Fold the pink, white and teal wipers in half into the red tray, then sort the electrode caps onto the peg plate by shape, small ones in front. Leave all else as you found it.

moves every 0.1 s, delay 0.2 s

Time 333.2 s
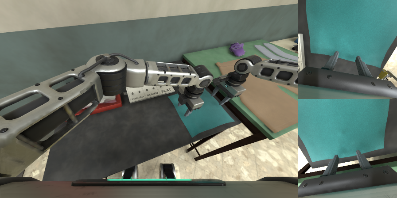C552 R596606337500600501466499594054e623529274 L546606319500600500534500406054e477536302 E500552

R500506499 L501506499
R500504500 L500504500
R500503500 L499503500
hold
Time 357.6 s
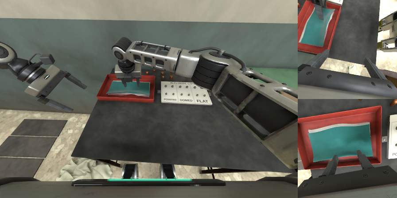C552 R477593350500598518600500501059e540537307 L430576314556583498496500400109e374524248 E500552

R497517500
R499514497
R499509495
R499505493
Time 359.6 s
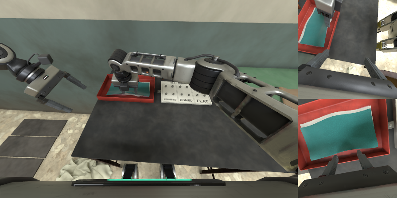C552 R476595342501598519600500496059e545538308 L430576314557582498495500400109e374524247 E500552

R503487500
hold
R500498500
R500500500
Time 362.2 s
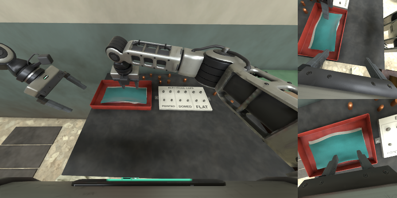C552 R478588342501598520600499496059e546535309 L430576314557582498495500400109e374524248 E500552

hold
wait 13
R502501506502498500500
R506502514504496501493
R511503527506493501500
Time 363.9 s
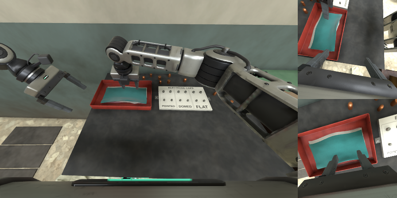C552 R478588342501598521600500497059e547535309 L430576314557582498495500400109e374524247 E500552

R514505536509490501494
R516506542511488502500
R517506544511487502493
R517505546512487502500
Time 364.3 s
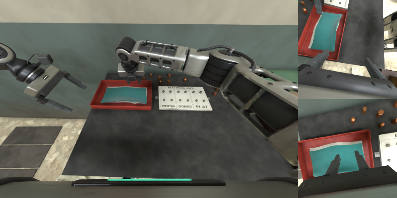C552 R485590359494594534599502513039e552536309 L430576314557582498495500400109e374524247 E500552

R516506544512487502496e514502500
R515508541510488501500
R512510537508491501500
R506515528505495501500
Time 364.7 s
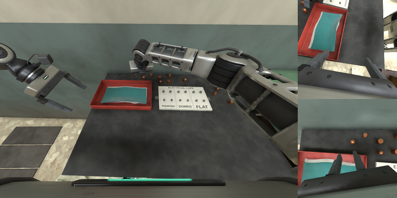C552 R491593377485587546595500531035e557538309 L430576314557582498495500400109e374524247 E500552

R502517520
R500514512
R499509507
R499505503
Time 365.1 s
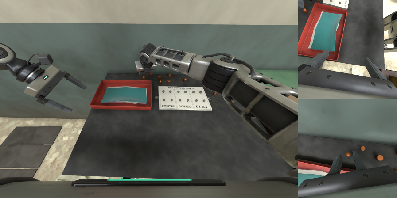C552 R492599385483586548594500533035e553541308 L430576314557582498495500400109e374524247 E500552

R499502501
hold
hold
R500504500
R500508500
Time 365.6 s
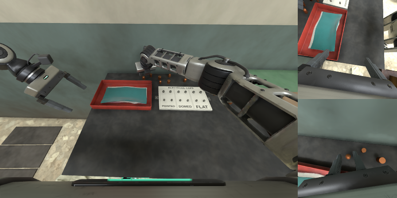C552 R492600386483586548594500533035e551542308 L430576314557582498495500400109e374524247 E500552

R500514500
R500516500
R500515500
R500511500
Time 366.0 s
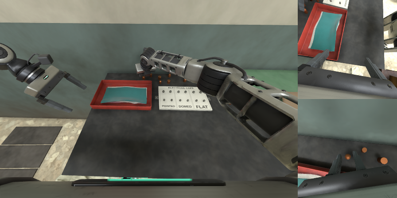C552 R492604386483586548594500533035e550544307 L430576314557582498495500400109e374524247 E500552

R500505500
hold
hold
hold
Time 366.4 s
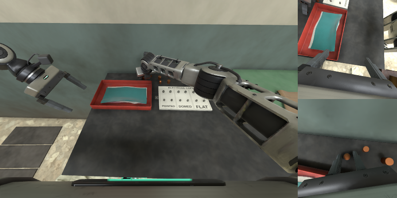C552 R492608386483586548594500533035e549546307 L430576314557582498495500400109e374524247 E500552

R500500500500500500466
hold
hold
hold
hold
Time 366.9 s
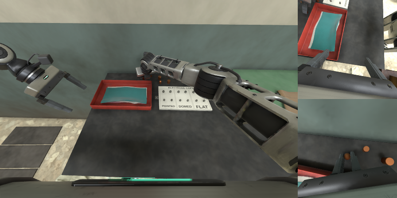C552 R492608386483586548594500533019e549546307 L430576314557582498495500400109e374524247 E500552

hold
R500498500
R500496500
R500491500
R501485500
R501478501
R502473500e510484505
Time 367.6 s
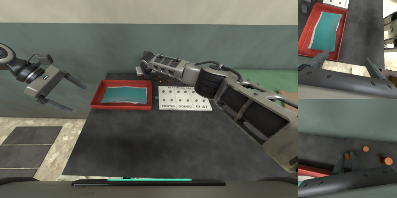C552 R492604386483586549594500533019e550544307 L430576314557582498495500400109e374524247 E500552

R506474497
R513478493500502500500
R522487486500504500500
R531495481500506500500
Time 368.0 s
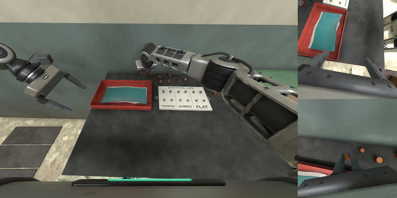C552 R495594384484586549595500532019e557538309 L430576314557582498495500400109e374524247 E500552

R536500478499507500500
R537501477499507500500
R537501477500507500500e541498490
R538501476500507500500e540496488
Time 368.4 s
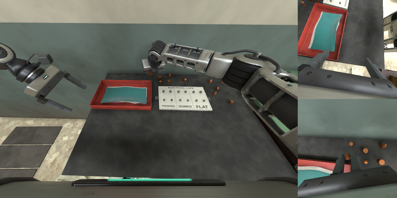C552 R507592377488586550597500524019e575538307 L430576314557582498495500400109e374524247 E500552

R538501476499507500500
R538501477499507500500
R538502477500508500500
R538501476500508500500
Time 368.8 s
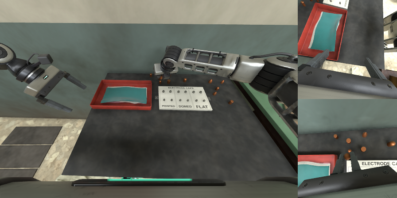C552 R525592366493586551599500513019e591537302 L430576314557582498495500400109e374524247 E500552

R537501476499507500500
R535501478499506500500
R528506483500505499500
R519511489500504499500e513499489
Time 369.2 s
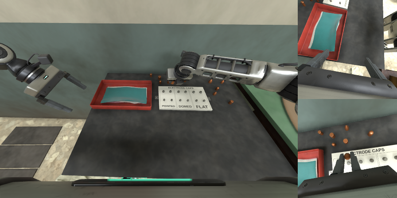C552 R539593357498586551600501504019e605538293 L430576314557582498495500400109e374524247 E500552

R509515494
R503514498
R500512500
R500508500
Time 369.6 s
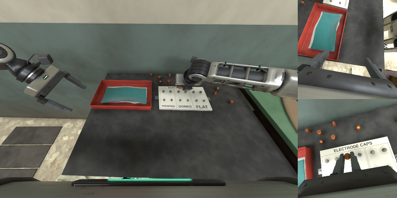C552 R546597353501586551600500499019e608539290 L430576314557582498495500400109e374524247 E500552

R500504500
R500501500
hold
hold
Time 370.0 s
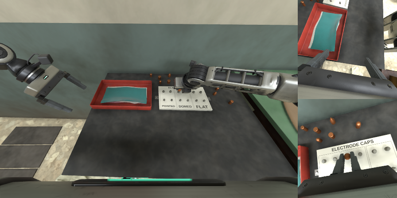C552 R546600353501586551600500499019e608540290 L430576314557582498495500400109e374524247 E500552

R500502500
R500504500
R500505500
R499505500
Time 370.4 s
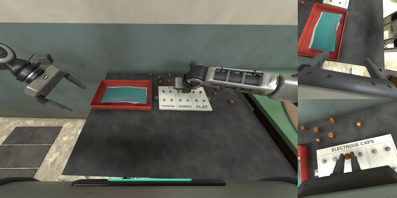C552 R546601353501586551600500499019e607540290 L430576314557582498495500400109e374524247 E500552

R499506500
R500506500
hold
R500501500
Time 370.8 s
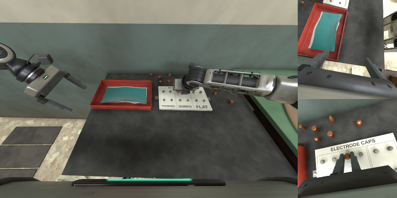C552 R546603353501586551600500499019e607541290 L430576314557582498495500400109e374524247 E500552

R500500500
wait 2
R500502500
R500503500
R500504500
R500503500
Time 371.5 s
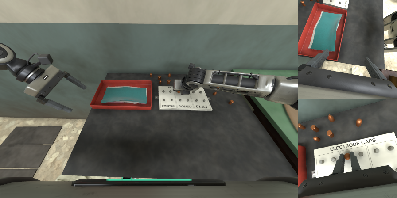C552 R546604353501586551600500499019e607542290 L430576314557582498495500400109e374524247 E500552

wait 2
R500500500
R500499500
R500498500
hold
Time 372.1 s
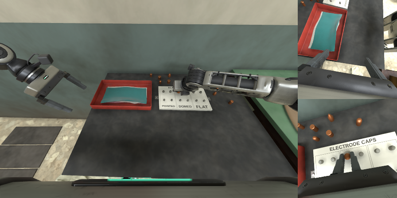C552 R546605353501586551600500499019e607542290 L430576314557582498495500400109e374524247 E500552

hold
hold
R500501500
R500503500
R500504500
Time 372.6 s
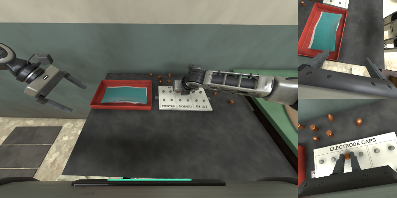C552 R546604353501586551600500499019e607542290 L430576314557582498495500400109e374524247 E500552

R500504500
R500506500
R500507500
hold
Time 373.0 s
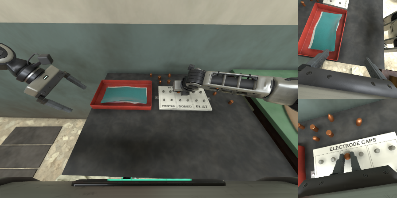C552 R546605354501585552600500499019e607542290 L430576314557582498495500400109e374524248 E500552

hold
R500505500
R500502500
R500500500
R500499500
R500498500
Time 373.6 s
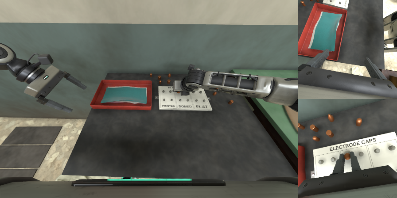C552 R546605353501586552600500499019e607542290 L430576314557582498495500400109e374524247 E500552

hold
hold
hold
hold
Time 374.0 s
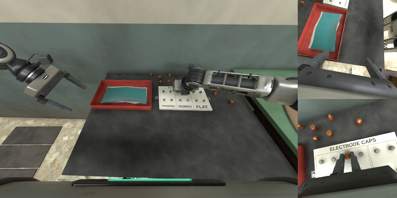C552 R546604353501586551600500499019e607542290 L430576314557582498495500400109e374524247 E500552

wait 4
R500502500
R500503500
hold
hold
R500501500500500500510
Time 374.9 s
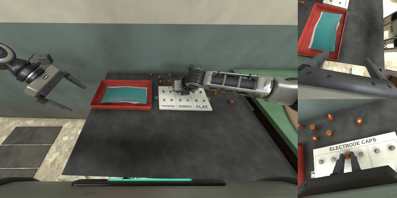C552 R546605353501586552600500499019e607542290 L430576314557582498495500400109e374524248 E500552

R500500500500500500509
R500497500
R500492500
R500486500
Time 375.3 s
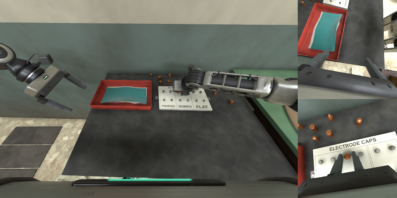C552 R546604353501586552600500499028e607542290 L430576314557582498495500400109e374524247 E500552

R500480500
R500476501e503487501
R502476504e503487501
R510483516e502490501
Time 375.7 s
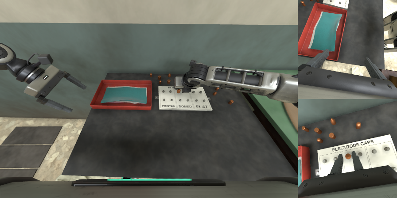C552 R546597353501586552600500499028e608539290 L430576314557582498495500400109e374524247 E500552

R517492528500500500504e500493502
R522498536
R523501539500500500506
R524502540
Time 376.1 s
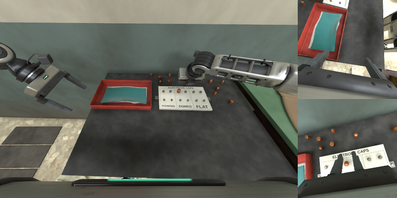C552 R553592366501586552600500499034e608535291 L430576314557582498495500400109e374524247 E500552

R522503538
R517508528
R511514517
R505520508
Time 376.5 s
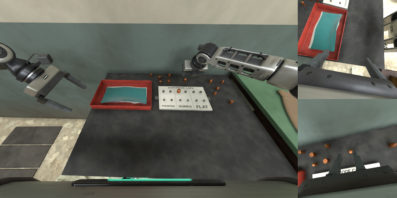C552 R561594379501586551600500499034e604536294 L430576314557582498495500400109e374524247 E500552

R501522503
R499523500
R500521500
R500517500e496504502
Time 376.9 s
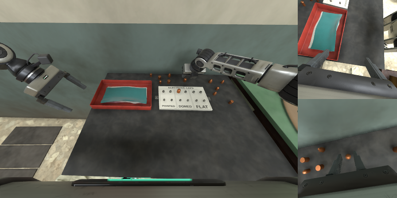C552 R562604381501586552600500499034e602540295 L430576314557582498495500400109e374524247 E500552

R500510500
R500504500
hold
hold
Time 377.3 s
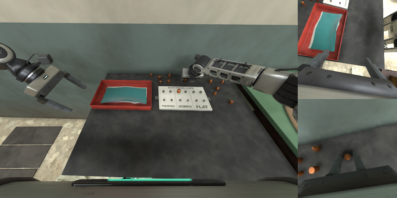C552 R562608381501586552600500499034e601542295 L430576314557582498495500400109e374524247 E500552

hold
R500500500500500500466
hold
hold
hold
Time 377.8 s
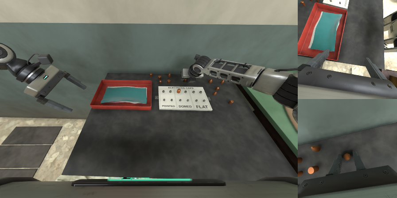C552 R562608381501586552600500499019e601542295 L430576314557582498495500400109e374524247 E500552

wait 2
R500496500
R500492500
R500484500
R499478500
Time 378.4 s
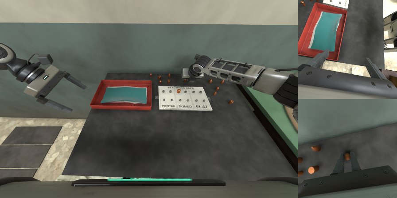C552 R562606381501586552600500499019e601541295 L430576314557582498495500400109e374524247 E500552

R499475499
R499476497
R498480488
R495486477
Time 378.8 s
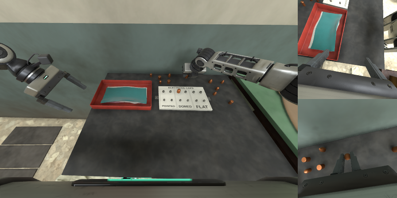C552 R562597380501586552600500499019e603537294 L430576314557582498495500400109e374524247 E500552

R493492466
R492497459e518496484
R491501455e518495483
R491502456e515499484
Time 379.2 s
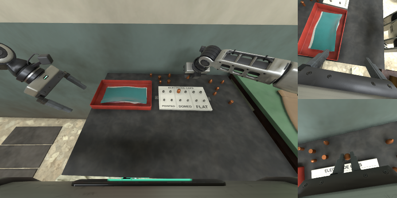C552 R559592367501585552600500499019e610535289 L430576314557582498495500400109e374524247 E500552

R493507468e509503489
R497512483
R499516494
R499516498
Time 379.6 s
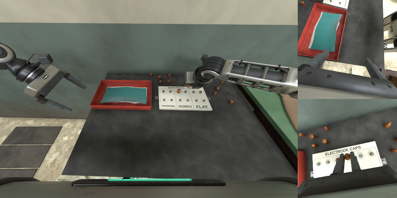C552 R557596353501586552600500499019e615536284 L430576314557582498495500400109e374524247 E500552

R499512500
R500508500
hold
hold
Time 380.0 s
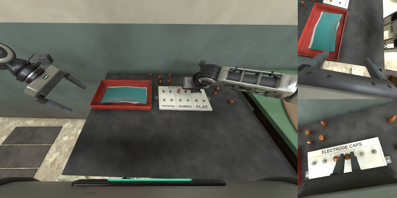C552 R557600353501586552600500499019e614538284 L430576314557582498495500400109e374524247 E500552

hold
R500502500
R500504500
R500506499
R499506499
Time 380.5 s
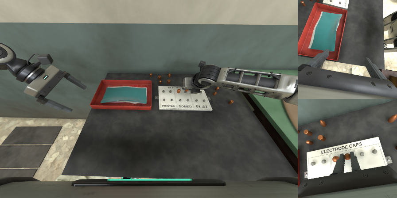C552 R557601353501586552600500499019e614539284 L430576314557582498495500400109e374524247 E500552

R500506500
R500506500
R500506500
R500505500
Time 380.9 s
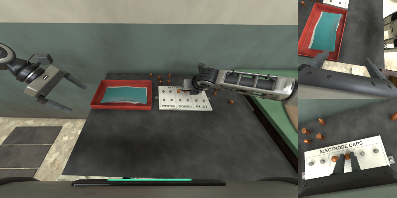C552 R557603353501586552600500499019e614540284 L430576314557582498495500400109e374524247 E500552

hold
hold
R500501500499500500510
R500500500499500500509
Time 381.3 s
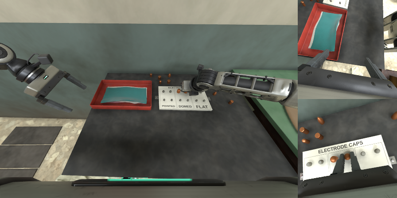C552 R557605353501585552600500499019e613540284 L430576314557582498495500400109e374524248 E500552

R500496500
R500492500
R500486500
R500480500
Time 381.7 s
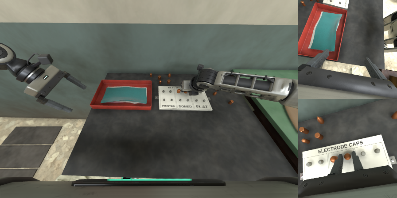C552 R556604353501586551600500499028e613540284 L430576314557582498495500400109e374524247 E500552

R499476501
R497476502
R485482510500499500500e490493513
R471491518500497500500e479497523
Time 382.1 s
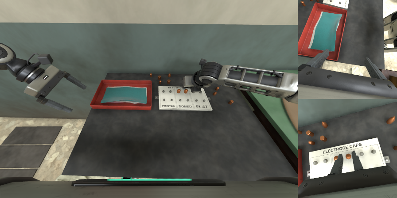C552 R556595353501586551600500499028e614536284 L430576314557582498495500400109e374524248 E500552

R463498524500496500500e471501528
R461501525500496500500e468503527
R460501525500495500500e465503526
R460501525501495500503e465503523
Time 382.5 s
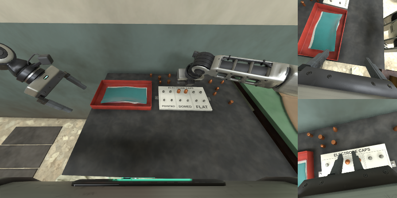C552 R542592362498586551600500504028e603536295 L430576314557582498495500400109e374524247 E500552

R460501525501495501500e463503521
R462502524500496501500
R472508518500497500500
R482515511
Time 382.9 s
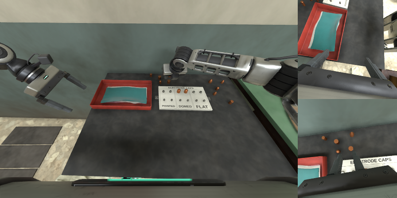C552 R527593371495586551599500511031e587538304 L430576314557582498495500400109e374524247 E500552

R492520505501499500500
R498522502
R501523500
R500521500
